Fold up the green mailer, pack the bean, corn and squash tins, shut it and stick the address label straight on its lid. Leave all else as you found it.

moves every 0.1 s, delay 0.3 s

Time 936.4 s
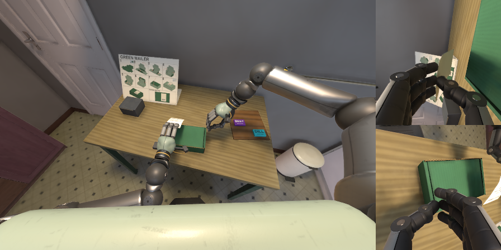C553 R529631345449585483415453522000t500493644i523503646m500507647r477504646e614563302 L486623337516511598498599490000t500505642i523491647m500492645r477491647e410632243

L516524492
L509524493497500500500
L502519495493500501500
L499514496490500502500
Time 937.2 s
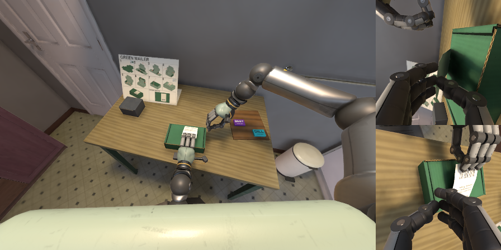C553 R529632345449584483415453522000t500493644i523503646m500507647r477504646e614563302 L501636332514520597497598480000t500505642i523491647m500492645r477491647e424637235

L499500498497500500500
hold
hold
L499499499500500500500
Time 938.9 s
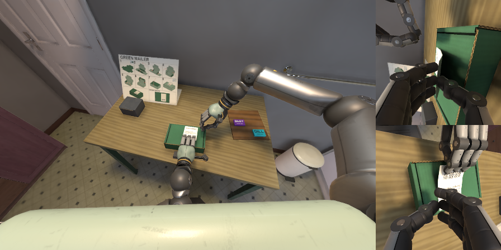C553 R519633346449584483415453522000t500493644i523503646m500507647r477504646e608565306 L501639331514536592495593465000t500505642i523491647m500492645r477491647e429637231

R492518497e493509502
R498517499
R500514499
R500509499
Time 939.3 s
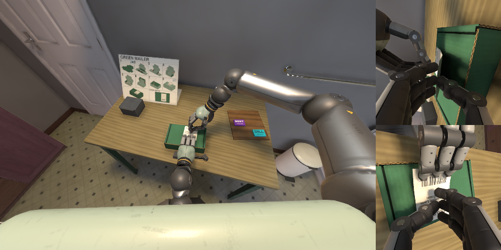C553 R506639346450585483414453522000t500493644i523503646m500507647r477504646e599568312 L501639331514536592495593465000t500505642i523491647m500492645r477491647e429637231

R499504499t500502500m500496499
Rt500511495i500496498m500491496r500495498
Rt500519489i500490495m500486493r500490495
Rt500524485i500488493m500482491r500487494
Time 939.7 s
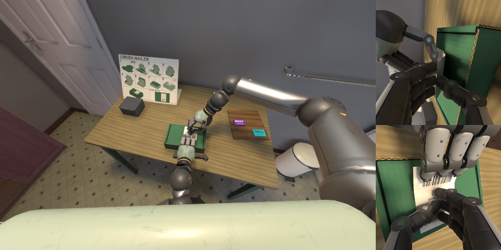C553 R506644346449584483415453522000t500494644i523503646m500508647r477504645e598570311 L501639331514536592495593465000t500505642i523491647m500492645r477491647e429637231

Rt500522486i500491495
R502503498t500519488i500495498
Ri500499500m500480491
Rm500479491r500491496 Lt500499500i500492500m500492500r500492500
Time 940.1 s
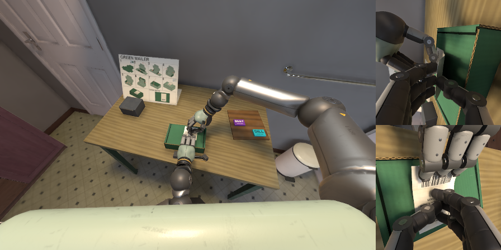C553 R505644347449584484415452522000t500500641i523494641m500510648r477502644e598571312 L501639331514536592495593465000t500505642i523491647m500492645r477491647e430637232

Ri500499500 Lt500499500i500493499m500493499r500493499
Lt500501500i500492499m500493499r500492499
Rt500512493i500502502m500481493r500494498 Lt500501500i500491500m500493498r500491500
Rt500505496i500505502m500485494r500497499 Li500489501m500491500r500489501
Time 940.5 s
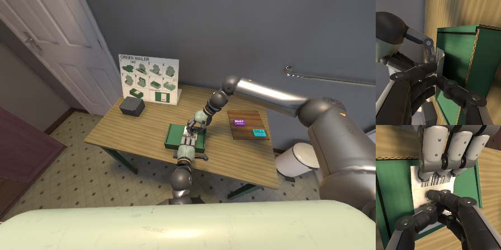C553 R505644347449584484415452521000t500502641i523492640m500511648r477500644e598571312 L501639331514536592495593465000t500505642i523488647m500490645r477488647e429637232

Rt500499499i500508504m500489496r500499501 Li500489501m500489501r500489501
Rt500493502i500509505m500492498r500502502 Lt500499500i500489501m500488502r500489501
Rt500494502i500507504m500494498r500502502 Li500492500m500489501r500492500
Rt500496501
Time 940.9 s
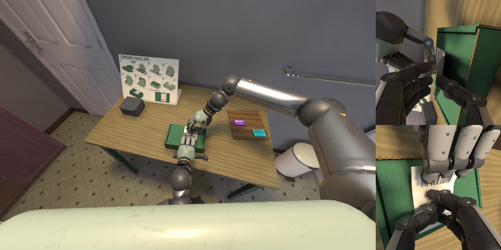C553 R505644347449584484415452521000t500501641i523494642m500512649r477501644e598571312 L501639331514536592495593465007t500506642i523477646m500481644r477477646e429637232

Lr500497500
Lm500498500
Rm500496499 Li500499500r500499500
hold
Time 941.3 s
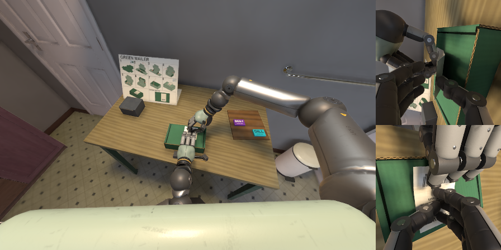C553 R506644347449584484415452522000t500494643i523501646m500509648r477502645e598570312 L501639331514536592495593465018t500505642i523468647m500469645r477468647e429637232

hold
Rt500501500
hold
L499500500
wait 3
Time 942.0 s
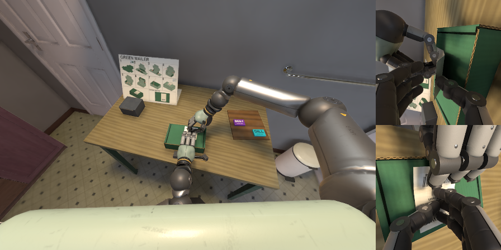C553 R506644347449584484415453522000t500494643i523502646m500508648r477502645e598570312 L501639331514536592495593465019t500505642i523468647m500468645r477467647e429637232

L498499496
L497498492
L497497489
Rm500496498 L498496487e501499484
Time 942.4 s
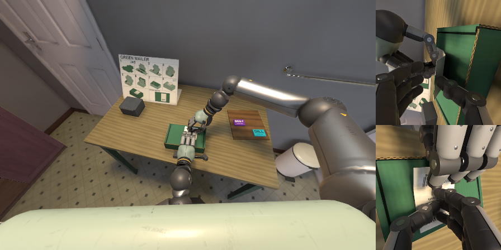C553 R506644347449584484415452522000t500494643i523502646m500508648r477503645e598570312 L501639331514536592494593465020t500506643i523468647m500468645r477467647e429637232

L499497487e503498480
L499498489e503498483
Rt500505498i500498499m500494497r500495498 L499498493
Rt500515493i500493497m500488495r500490496 Lt500499499
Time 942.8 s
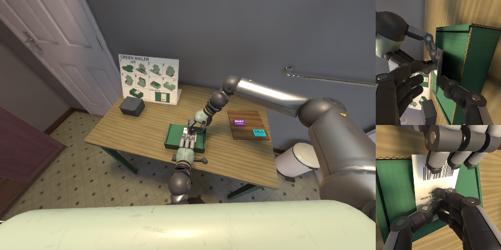C553 R506645346449584484415452522000t500494643i523502646m500508648r477506647e598571311 L500638327514536592495593465020t500506643i523468647m500468645r477467647e429637227

Rt500523486i500488493m500483492r500485493
Rt500523486m500482491r500485493
Rt500520488i500493496
Ri500498499m500479490
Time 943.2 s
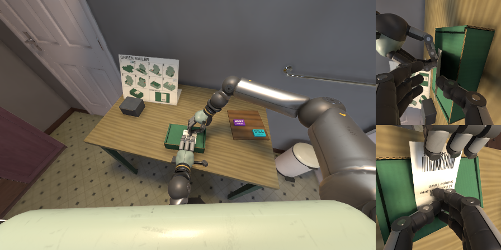C553 R506645347449584484415452522000t500497642i523499645m500508648r477505646e598571312 L500638325514536592495593465019t500505642i523468647m500468645r477467647e430637223

hold
Rt500509494i500503502m500481492r500493497
Rt500503498i500506504m500485495r500496499
Rt500498500i500508505m500488496r500499500
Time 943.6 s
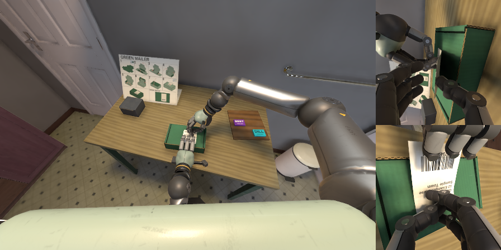C553 R505645347449584484415452521000t500504640i523490640m500512649r477500644e598571312 L500638325514536592495593465019t500505642i523468647m500468645r477467647e430637223

Rt500494502i500509504m500492497r500501501
Rt500493502i500508503m500494498r500502501
Ri500505502 L499499500500501500500t500511502i500510500m500508501r500510500
L491497500500507500500t500527503i500507500m500506502r500507500
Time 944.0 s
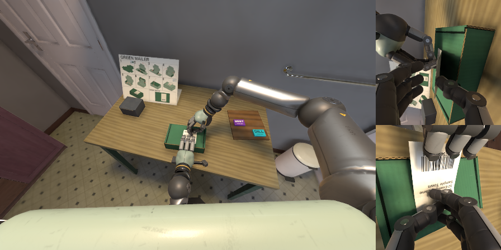C553 R506645347449584484415452521000t500500641i523496644m500511649r477502645e598571312 L500638325514536592495593465019t500505642i523468647m500468645r477467647e430637223

R500502498 L481494499500514500500t500535502i500502500m500502501r500502500
R499500498 L470492500500518499500t500537500i500494500m500495501r500494500e416476513
R498499498 L464490501500518499500t500533497i500490500m500491500r500490500e407462511
R499493497 L462490501501518499500t500526496i500490500m500490500r500491500e407447512
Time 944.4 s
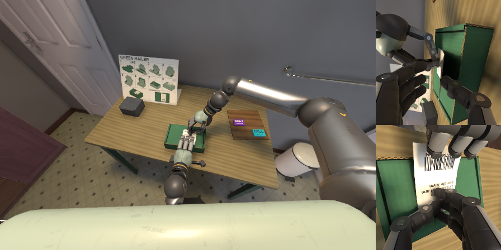C553 R506645347449584484415452522000t500495642i523502646m500509648r477504646e598571312 L497637325520536591492593465027t500518644i523474647m500473646r477474647e425636224

R500486494 L464492502501518500500m500493500e415436514
R499487486500499500500 L467496503499514500500t500508498e436440514
R498493476m500496499 L469498507499508500500t500501500r500498500e458453512
R498501476 L472499514t500495501e474467511
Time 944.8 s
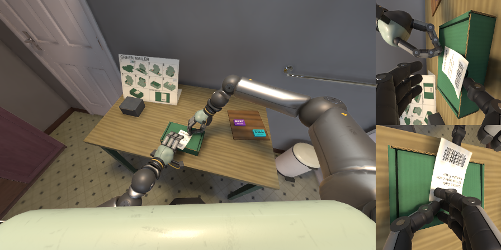C553 R506643345449585483414453522000t500494643i523502646m500508648r477504646e599570311 L484633325544535583483594469071t500553643i523464647m500464647r477465647e389621229

R499507486m500496498 L475499520t500491502e483475512
R500511494 L475500524t500489503e487479512
R500513497 L476500525t500488502e490482512
R500509499t500501500 L477501523t500489502
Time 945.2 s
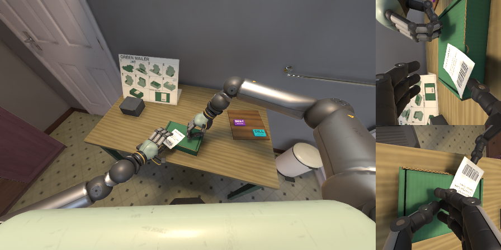C553 R505642337449585483414453521000t500494643i523502646m500508649r477504646e602571310 L470632331552536578480593470074t500554642i523462647m500462647r477462647e367598235

L478501521t500490501
R502498498 L479503521t500492501
R501488496 L479504523t500493501
R499485490 L482504520
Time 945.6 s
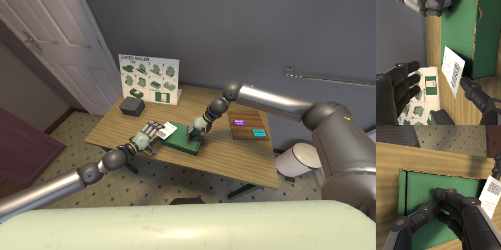C553 R504645337449585483414453521000t500494643i523502646m500508648r477503645e602572309 L460633342552536577480593470062t500542645i523462647m500462647r477462647e363591239

R498491480 L486503514
R498498477 L491502508t500499500
R499503483 L497500503t500501500
R500508490
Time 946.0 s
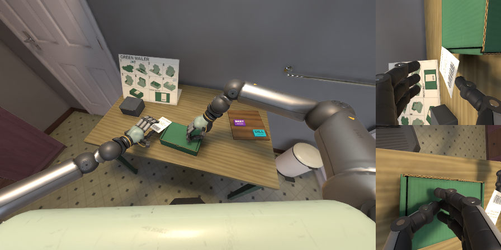C553 R504641334449585483414453521000t500495643i523502646m500508648r477503646e603571308 L452635350552536577480593470056t500536645i523462647m500462647r477462647e362589241

R500513495 Lt500503499
R500512498 Lt500503499
R500507499 Lt500503499
R501502499 Lt500503500
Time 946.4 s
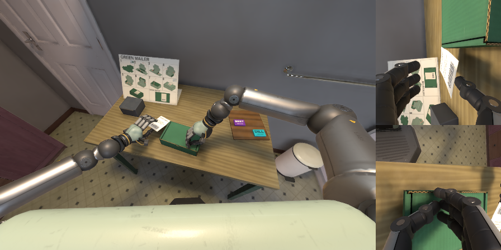C553 R503645328450585483414453521000t500495643i523502646m500508648r477503646e605574306 L451635352552536578480593470057t500537645i523462647m500462647r477462647e362589242

R501499499 Lt500502500
R501492500
R501484500 Lt500501500
R501484500t500499500
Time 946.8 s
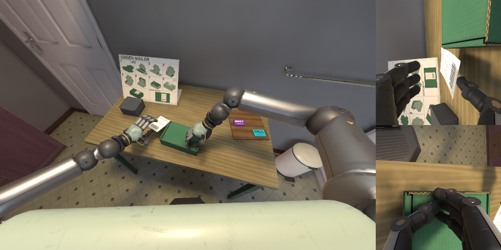C553 R503645328449585483414453521000t500495643i523502646m500508648r477503646e605575307 L451635352552536578480593470059t500539645i523462647m500462647r477462647e362589242

hold
hold
hold
hold
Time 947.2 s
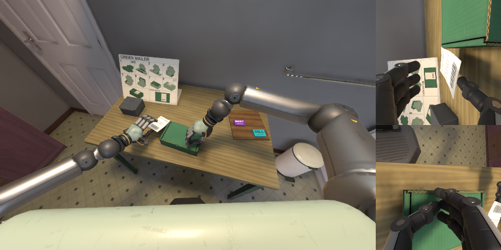C553 R503640328449585483414453521000t500494643i523502646m500508648r477503646e605573307 L451635351552536578480593470060t500540645i523462647m500462647r477462647e362589242

Rt500501500
R501499499
R502499499 L502499498
hold
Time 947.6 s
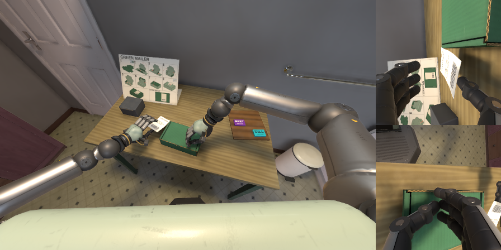C553 R503640328449585483414453521000t500494642i523502646m500508648r477503646e605572307 L451635351552536578480593470060t500540645i523462647m500462647r477462647e362589242

L501499499
hold
hold
R504493499t500497501i500504501m500500499r500503501 Lt500500501
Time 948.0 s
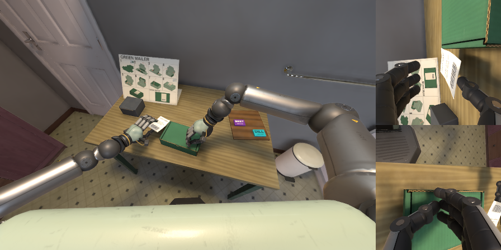C553 R504640328449585483414453521000t500494642i523502646m500508648r477503646e605572307 L451635351552536578480593470060t500540645i523462647m500462647r477462647e362589242

R509483498t500485502i500515501m500512500r500515501
R516478497t500473502i500527501m500519500r500524501 Lt500499500
R524481497t500472501i500522500m500524500r500526500
R534484500i500518499m500518499e523486485
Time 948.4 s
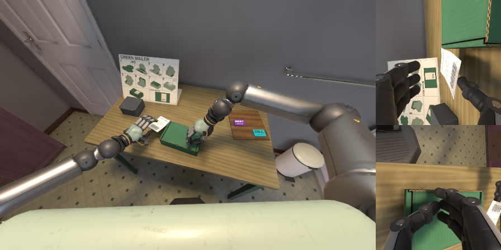C553 R505638328449585483414453521000t500494643i523504646m500509648r477504646e606572306 L451635351552536578480593470060t500540645i523462647m500462647r477462647e362589241

R545487504t500489500i500511500r500511500e528483480
R553489507i500507500r500505500
R557491509
R552493510i500501500
